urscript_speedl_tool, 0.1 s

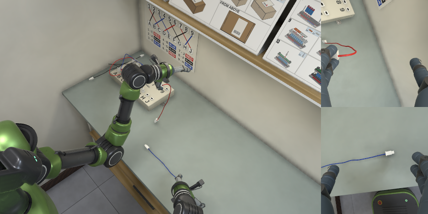R 114 1079 490, 31 84 44, 54 22 -81, 123, tips 0 -71 146, 12 69 146, -12 69 147. L 52 847 888, 40 75 53, 83 -54 14, 122, tips 0 71 146, 12 -69 147, -12 -69 147. Base. Camera 1218, 0 76 65, 100 0 0

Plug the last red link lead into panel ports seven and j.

speedl(in_tool([0.001, 0.003, 0.000, 0.00, 0.00, 0.00]), a=5) # right
rq_move(7) # right
set_thumb([0.000, 0.000, 0.000]) # right
set_index([0.000, 0.000, 0.000]) # right
set_middle([0.000, 0.000, 0.000]) # right
speedl(in_tool([-0.178, 0.142, -0.143, -0.25, 0.06, 0.79]), a=5) # left
rq_move(8) # left
set_thumb([0.000, 0.000, 0.000]) # left
set_index([0.000, 0.000, 0.000]) # left
set_middle([0.000, 0.000, 0.000]) # left
set_base([0.000, 0.000, 0.00])
